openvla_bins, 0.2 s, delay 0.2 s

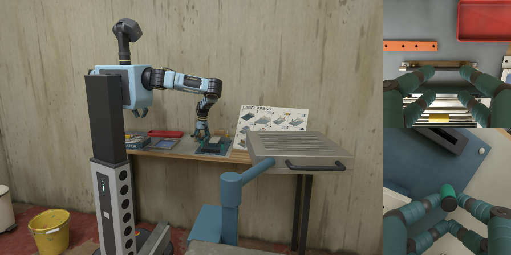R 64 85 1739, -4 97 25, -97 2 -24, 12, tips 19 -13 129, 19 16 130, -19 5 127, -19 -3 126. L -378 -88 1989, 2 97 25, 96 5 -27, 29, tips 19 22 131, 19 -23 131, -19 -23 131, -19 22 131. Base. Camera 1426, -2 -97 -25

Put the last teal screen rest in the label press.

128 128 128 128 128 128 0 128 128 128 128 128 128 128 128 128 128 128 128 128 128 128 128 128 128 67 128 128 128 128 128 128 128 128 128 128 128 128 128 128 128
